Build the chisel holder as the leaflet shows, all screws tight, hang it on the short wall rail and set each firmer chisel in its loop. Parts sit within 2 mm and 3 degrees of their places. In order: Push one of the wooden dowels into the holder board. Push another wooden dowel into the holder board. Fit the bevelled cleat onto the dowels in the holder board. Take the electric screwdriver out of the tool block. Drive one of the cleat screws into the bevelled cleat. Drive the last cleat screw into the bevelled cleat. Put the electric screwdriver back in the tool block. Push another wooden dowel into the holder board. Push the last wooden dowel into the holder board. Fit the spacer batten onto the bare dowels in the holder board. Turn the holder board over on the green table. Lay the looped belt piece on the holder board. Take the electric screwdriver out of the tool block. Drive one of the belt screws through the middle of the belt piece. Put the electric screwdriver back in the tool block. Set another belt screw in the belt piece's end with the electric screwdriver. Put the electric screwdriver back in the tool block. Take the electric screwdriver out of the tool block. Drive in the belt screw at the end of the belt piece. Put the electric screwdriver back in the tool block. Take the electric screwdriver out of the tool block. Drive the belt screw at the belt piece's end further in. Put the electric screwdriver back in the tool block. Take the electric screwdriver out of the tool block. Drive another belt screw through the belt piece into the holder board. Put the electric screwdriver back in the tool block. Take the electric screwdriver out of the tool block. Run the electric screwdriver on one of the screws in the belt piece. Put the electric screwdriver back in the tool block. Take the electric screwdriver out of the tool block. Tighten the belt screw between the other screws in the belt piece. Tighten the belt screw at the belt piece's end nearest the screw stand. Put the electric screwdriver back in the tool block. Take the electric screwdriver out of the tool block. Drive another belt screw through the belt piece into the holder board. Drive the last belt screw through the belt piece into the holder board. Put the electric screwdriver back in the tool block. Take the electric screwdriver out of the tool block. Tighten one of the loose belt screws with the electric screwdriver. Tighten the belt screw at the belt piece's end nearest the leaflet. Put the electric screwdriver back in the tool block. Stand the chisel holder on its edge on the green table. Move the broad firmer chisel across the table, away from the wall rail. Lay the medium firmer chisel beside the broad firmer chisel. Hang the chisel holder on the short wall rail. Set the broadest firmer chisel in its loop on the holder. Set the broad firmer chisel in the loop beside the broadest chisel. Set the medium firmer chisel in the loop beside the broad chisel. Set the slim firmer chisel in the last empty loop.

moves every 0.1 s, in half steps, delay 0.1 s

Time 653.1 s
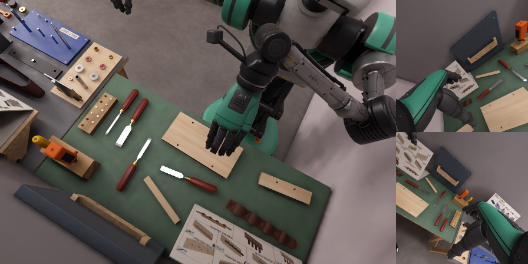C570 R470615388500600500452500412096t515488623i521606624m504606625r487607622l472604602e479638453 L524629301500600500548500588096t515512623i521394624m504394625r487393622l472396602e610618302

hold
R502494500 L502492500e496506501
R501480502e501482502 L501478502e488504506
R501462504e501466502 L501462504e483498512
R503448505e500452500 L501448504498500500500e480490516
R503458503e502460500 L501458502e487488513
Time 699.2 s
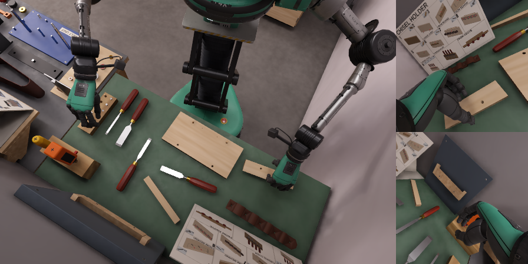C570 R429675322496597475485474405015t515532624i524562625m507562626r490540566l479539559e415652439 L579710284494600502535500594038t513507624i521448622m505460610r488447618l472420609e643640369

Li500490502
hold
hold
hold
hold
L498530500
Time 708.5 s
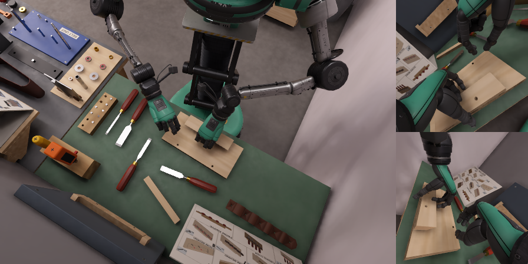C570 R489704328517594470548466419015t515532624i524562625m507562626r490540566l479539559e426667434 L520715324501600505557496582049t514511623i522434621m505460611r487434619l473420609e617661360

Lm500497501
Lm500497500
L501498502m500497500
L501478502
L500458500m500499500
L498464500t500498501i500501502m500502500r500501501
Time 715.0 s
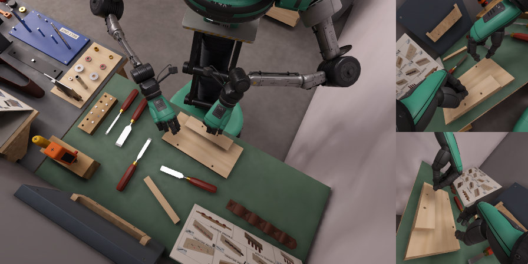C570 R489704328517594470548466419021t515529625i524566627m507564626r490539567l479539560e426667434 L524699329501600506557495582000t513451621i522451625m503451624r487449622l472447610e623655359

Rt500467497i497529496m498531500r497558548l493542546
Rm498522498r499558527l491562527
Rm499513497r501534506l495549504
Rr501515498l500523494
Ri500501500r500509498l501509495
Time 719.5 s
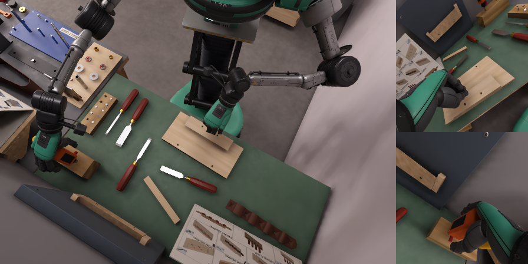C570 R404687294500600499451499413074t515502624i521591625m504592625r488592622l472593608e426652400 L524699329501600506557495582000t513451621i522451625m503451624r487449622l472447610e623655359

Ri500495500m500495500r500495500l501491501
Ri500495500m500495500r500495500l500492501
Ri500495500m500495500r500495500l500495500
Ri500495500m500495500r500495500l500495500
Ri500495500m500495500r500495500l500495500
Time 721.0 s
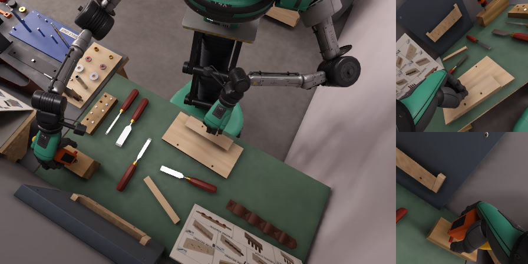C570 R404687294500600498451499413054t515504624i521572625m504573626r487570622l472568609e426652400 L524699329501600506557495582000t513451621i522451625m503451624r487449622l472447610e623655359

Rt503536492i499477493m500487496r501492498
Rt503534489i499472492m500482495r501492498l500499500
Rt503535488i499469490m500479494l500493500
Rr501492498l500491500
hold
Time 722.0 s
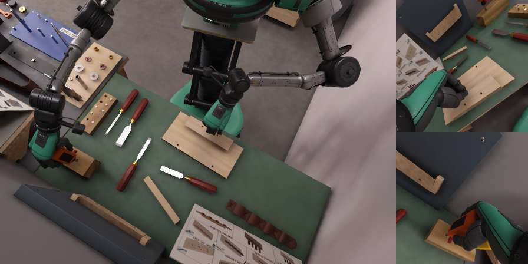C570 R404683294500600498451498413035t517518624i519569626m503569626r488566621l472561609e425650400 L524699329501600506557495582000t513451621i522451625m503451624r487449622l472447610e623655359

R501424502502500499500
R501430502
R500454500502500499500
R500480500502500499500
hold
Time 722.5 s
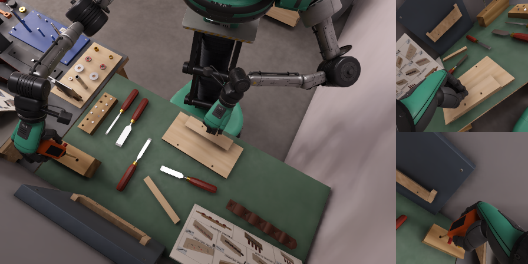C570 R404667294500600499451499413036t516517624i520568626m504568626r488565622l472561609e423644397 L524699329501600506557495582000t513451621i522451625m503451624r487449622l472447610e623655359

R500498500t500537488r500493498
R503498507 L498498501498500501500
R505502542 L485494511493504513500
R506508581500500502500 L470492522490510524500
R507510604t499538488r501492498 L465488529489512530500
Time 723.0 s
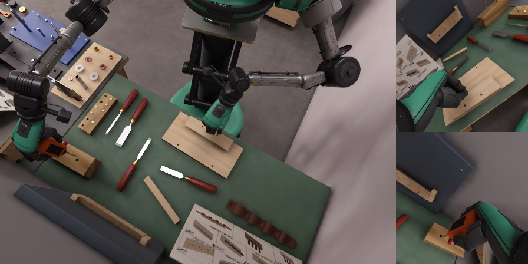C570 R404667297501600500451500413036t516517624i519568626m504568626r487565622l472561609e422645400 L522699330498600504558498581000t513451621i522451625m503451624r487449622l472447610e623655359

R508510609498500500500 L462488530487510530500
R508510607 L463488528486510532500
R507510602e463470615 L463492526488510532500
R507508594t499538488r502491497e467450609 L466492523489510530500
R506508590502500500500 L466492523490510526500
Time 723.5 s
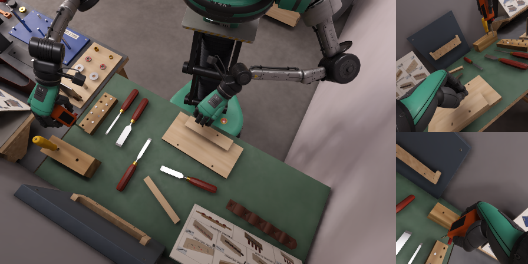C570 R406670324500600498451498413036t515517624i519567626m504568626r487564622l472561609e412645428 L512696336471595495563523574000t513451621i522451625m503451624r487449622l472447610e627659366

R505506577e475402589 L471492520491508522500
R510502556502498500500e484412560 L478494515492506517500
R511500542e502488544 L485498511495504513500
R507504539e518556539 L488500509495504513500
R500502543e524568538 L486496509495504513500
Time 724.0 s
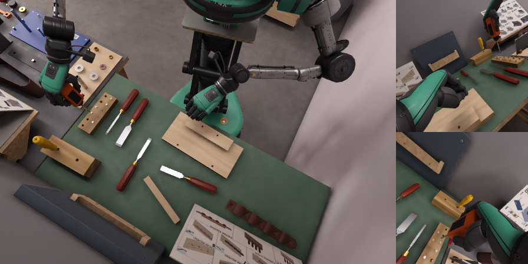C570 R408672341499600498452498413036t515517624i519567626m504567626r487564622l472561609e407630448 L504694341454588490562540567000t513451621i522451625m503451624r487449622l472447610e627663371

R500510543e524554536 L480496514494506517500
R503526542e526548537 L469492519490508524500
R503528531500500500500 L462492524487510528500
Rt498538488m500483493 L461494526487512530500
L471494520490508524500
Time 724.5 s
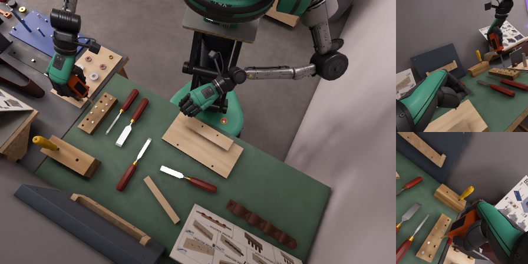C570 R409677351499600498451498413036t515517624i519567626m504567626r487564622l472561609e414645457 L497692345438577488558556560000t513451621i522451625m503451624r487449622l472447610e625669377

L486498509495504513500
hold
hold
hold
hold
R505504503493500503500
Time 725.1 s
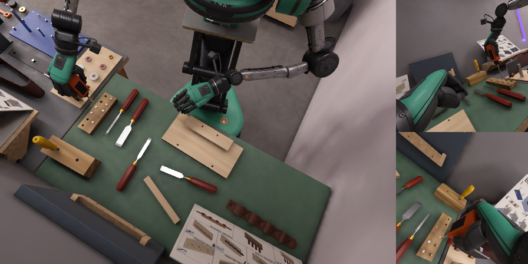C570 R409677351499600498451498413036t515516624i519567626m503567626r487564622l472561609e415645458 L492691347429569487553565555000t513451621i522451625m503451624r487449622l472447610e623674383

R509510504488500506500
R507508506490500506500
hold
hold
hold
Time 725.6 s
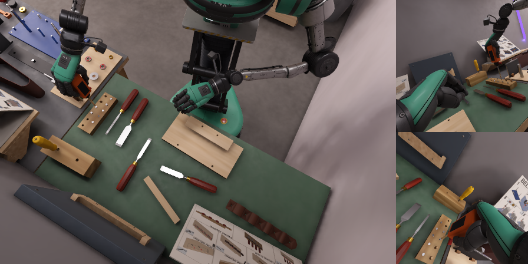C570 R410679352496600492452491413036t514516624i519567626m503567626r487564622l472561609e418649461 L493691348429569487553564555000t513451621i522451625m503451624r487449622l472447610e623674383

hold
hold
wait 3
R502500499
R502502499
R502502500
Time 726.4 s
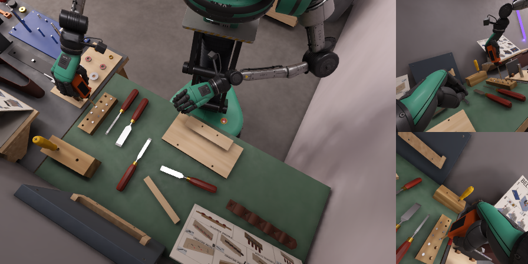C570 R410679352496600492452491413036t514516624i519567626m503567626r487564622l472561609e418649461 L492691347429569487553564555000t513451621i522451625m503451624r487449622l472447610e623674383

R500502500
R500502500
hold
hold
Rt498538488r501491497
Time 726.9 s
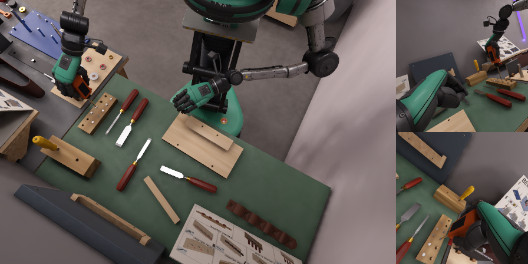C570 R410680352496600492452491413036t514516624i519567626m503567626r487564622l472561609e418649461 L493691347429569487553564555000t513451621i522451625m503451624r487449622l472447610e623674383

hold
hold
R500492500
R500484500
R500476500
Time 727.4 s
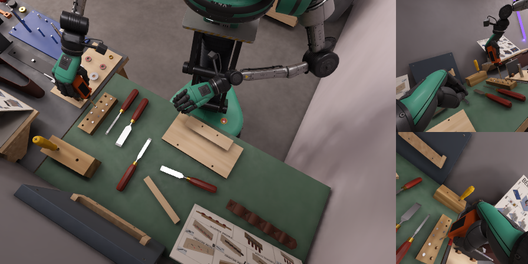C570 R410680352496600492451492413036t514516624i519566626m503567626r487564622l472561609e418649461 L493691347429569487553564555000t513451621i522451625m503451624r487449622l472447610e623674383

R501474502
R502474500
R502474500
R500468502
R498464501
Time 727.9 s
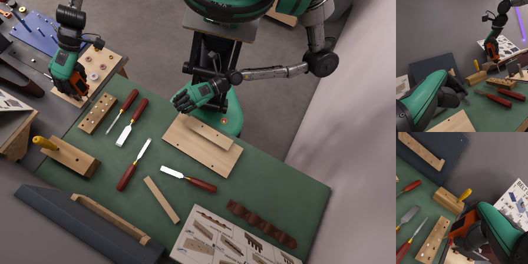C570 R410674352496600492452491413036t513516624i519566625m503567626r487564622l472561609e417648460 L492691347429569487553564555000t513451621i522451625m503451624r487449622l472447610e623674383

R498474500
hold
hold
hold
hold
R502532500499500498500
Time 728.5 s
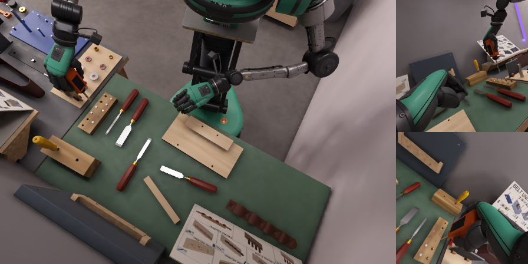C570 R410670352496600492452491413036t513516624i519566625m503567626r487564622l472561609e416647459 L492691347429569487553564555000t513451621i522451625m503451624r487449622l472447610e623674383

R502562500e515516516
R502554500e509510512
R502518500
hold
hold
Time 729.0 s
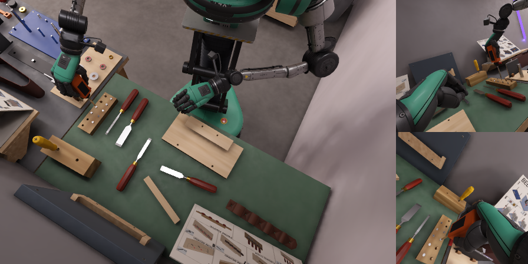C570 R410679352497600492451491413036t513516624i519566625m503567626r487564622l472561609e418649461 L492691347429569487553564555000t513451621i522451625m503451624r487449622l472447610e623674383

hold
Rt501539488m501483492
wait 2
R500498498
hold
R499496498
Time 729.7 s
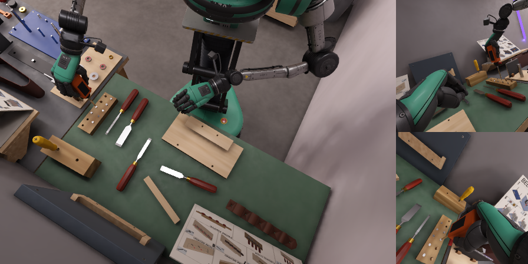C570 R410679351497600492451491413036t513516624i519566625m503567626r487564622l472561609e418649461 L492691347429569487553564555000t513451621i522451625m503451624r487449622l472447610e623674383

hold
hold
R502498500
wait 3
R501498502
hold
R501500502
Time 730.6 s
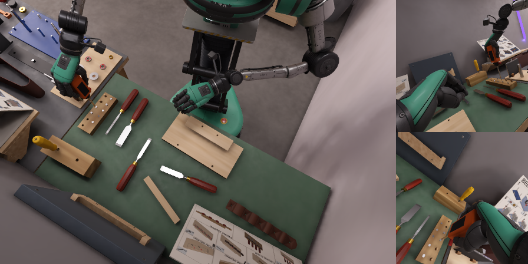C570 R410679351497600492451491413036t513516624i519566625m503567626r487564622l472561609e418649461 L492691347429569487553564555000t513451621i522451625m503451624r487449622l472447610e623674383

R502502500
R502504500
R500502500
hold
hold
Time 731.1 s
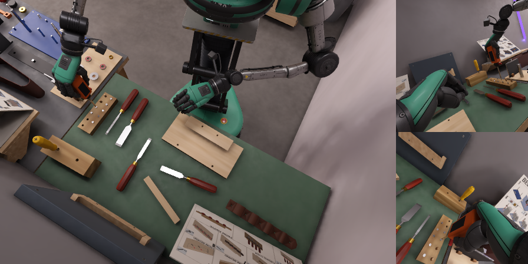C570 R410680351497600491451491413036t513516624i519566625m503567626r487564622l472561609e418649461 L493691347429569487553564555000t513451621i522451625m503451624r487449622l472447610e623674383

hold
R502492500
R502482500
R500474500
R500474500
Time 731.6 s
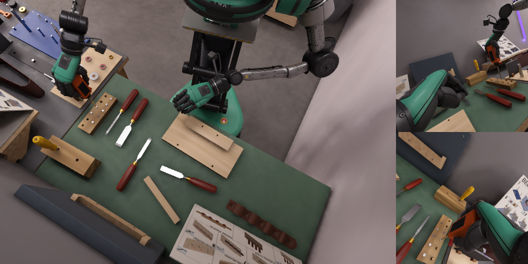C570 R410679351497600492451491413036t513516624i519566625m503567626r487564622l472561609e418649461 L492691347429569487553564555000t513451621i522451625m503451624r487449622l472447610e623674383

R500476500t502539488
R500476500
R500470500
R500464502
R500472502
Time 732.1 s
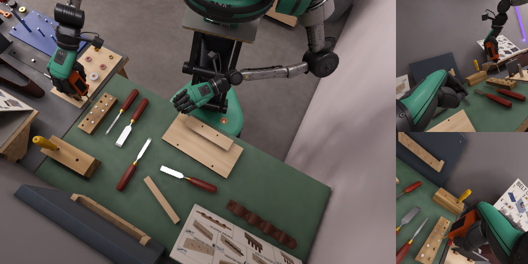C570 R410673351497600492451491413036t514516624i519566625m503567626r487564622l472561609e417648459 L492691347429569487553564555000t513451621i522451625m503451624r487449622l472447610e623674383

hold
hold
hold
hold
R502532500500500502500
R502562500e513514515
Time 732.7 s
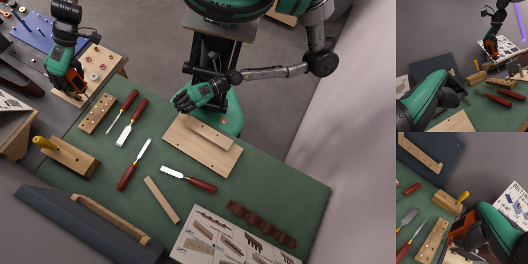C570 R410670351497600491452491413036t514516624i519566625m503567625r487564622l472561609e416647459 L492691347429569487553564555000t513451621i522451625m503451624r487449622l472447610e623674383

R501552502e510510510
Re503502505
hold
R502496500
hold
hold
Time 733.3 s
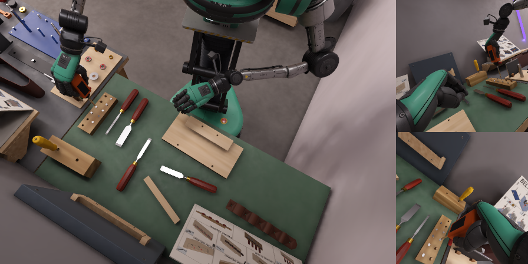C570 R410679352497600491452491413036t514516624i519566625m503567625r487564622l472561609e418649461 L492691347429569487553564555000t513451621i522451625m503451624r487449622l472447610e623674383

hold
R500500498
R500502498
R500504498
R500504500
R500502500
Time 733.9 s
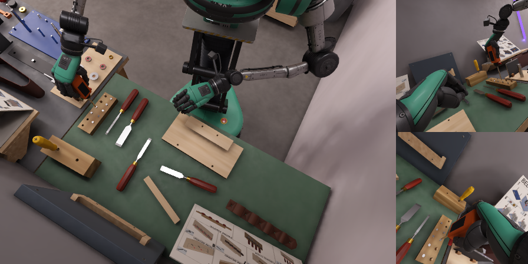C570 R410680351496600491452491413036t514516624i519566625m503567625r487564622l472561609e418649461 L492691347429569487553564555000t513451621i522451625m503451624r487449622l472447610e623674383

R501504502
hold
hold
hold
R500494500
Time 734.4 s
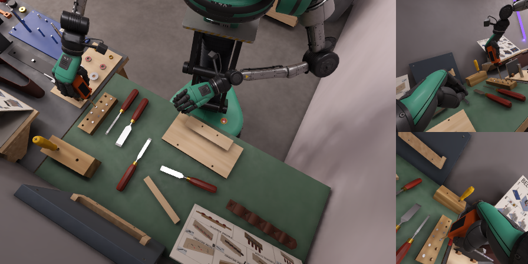C570 R410680351496600491452490413036t514516624i519566625m503567625r487564622l472561609e418650461 L493691347429569487553565555000t513451621i522451625m503451624r487449622l472447610e623674383

R499482498
R500474498
R502474500
R502474500
R500474500
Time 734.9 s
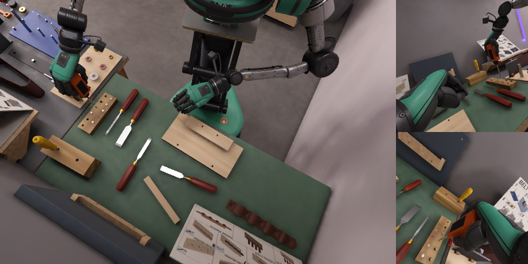C570 R410676351497600491451491413036t514516624i519566625m503567625r487564622l472561609e417649460 L492691347429569487553564555000t513451621i522451625m503451624r487449622l472447610e623674383

R500468502
R499464504
R501472502
hold
hold
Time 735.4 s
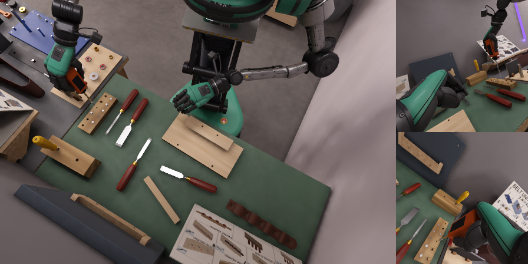C570 R410670352496600491452491413036t514516624i519566625m503567625r487564622l472561609e416647459 L492691347429569487553564555000t513451621i522451625m503451624r487449622l472447610e623674383

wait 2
R545496490 L544502488500496500500
R591496478e472460469 L588504475500490500500
R611494474e461436456 L604504469500488500500
R604492477e459418447 L597504471500490502500
R584494482e472438444 L582504476500492500500
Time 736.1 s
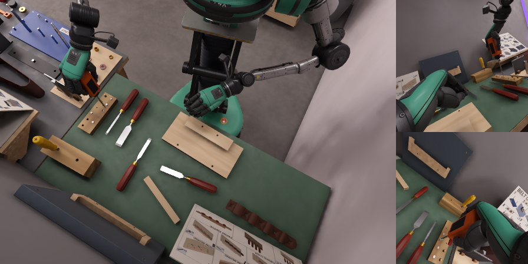C570 R424669348496600491452491413036t514516624i519566625m503567625r487564622l472561609e412640454 L506692343430570484550564558000t513451621i522451625m503451624r487449622l472447610e633669390

R562496488e490494453 L566502480500492500500
R554498488e509552453 L555502482500492500500
R557498486e518570447 L553504484500494500500
R573494484e524568432 L569504479500492500500
R595496479e536574408 L591506472500490500500
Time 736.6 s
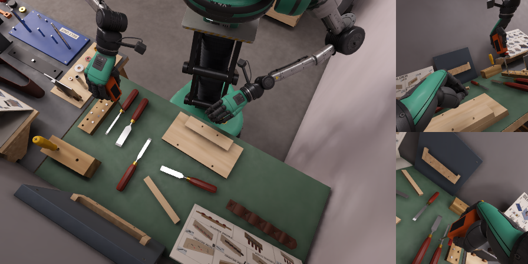C570 R442669344496600491451491413036t514516624i519566625m503567625r487564622l472561609e410641440 L524693337431569479546564561000t513451621i522451625m503451624r487449622l472447610e642662400

R611494474e550576390 L604506469500488500500
R615494473 L608506468500488500500
R615494475 L608506468500488500500
R612494477 L609508466500488500500
R612494477 L580504473500490500500
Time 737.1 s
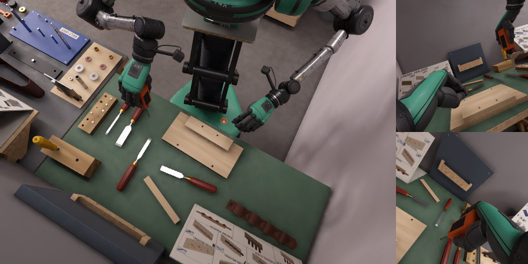C570 R469668337496600491451491413036t514516624i519566625m503567625r487564622l472561609e423659413 L550694329433569473540564565000t513451621i522451625m503451624r487449622l472447610e648655415

R615494475t501539489m501483492r501491496e558484399 L538502488
R615494475e533430391 L509502496
R610492476e529404392
R608492476e549412403
R610494476e570432418 L500498502
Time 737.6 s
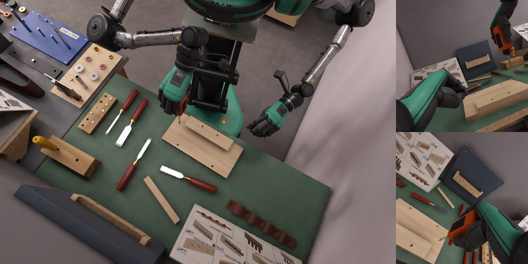C570 R499667331496600491452490413036t514515624i519566625m503566625r486563621l472561609e438650386 L560695325435569470537564567000t513451621i522451625m503451624r487449622l472447610e649653419

R612494477e583452433
R612492477e589452443
R597502479e580450455
R576514483t501540488r501493497e559452468
R545516490e535468483
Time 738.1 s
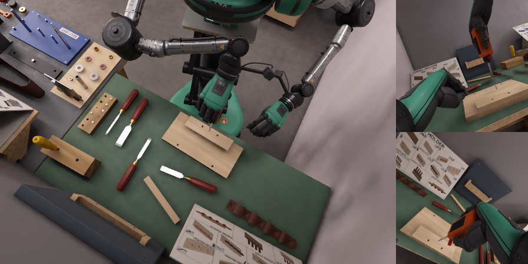C570 R527667324496600491451490413036t514515624i519566625m503566625r486563621l472561609e459635368 L560695326435569470537564567000t513451621i522451625m503451624r487449622l472447610e649653420

Re513486495
R500498500
hold
hold
hold
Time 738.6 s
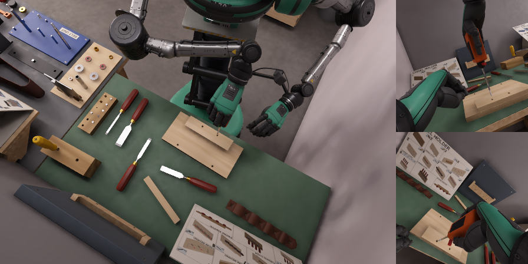C570 R533669323496600491451491413036t514515624i519566625m503566625r486563621l472561609e463631366 L560695326435569470537564567000t513451621i522451625m503451624r487449622l472447610e649653420

R500508500499500498500e496496499
R500514500e494494499
R498510500e496496499
Re500498500
R500498500
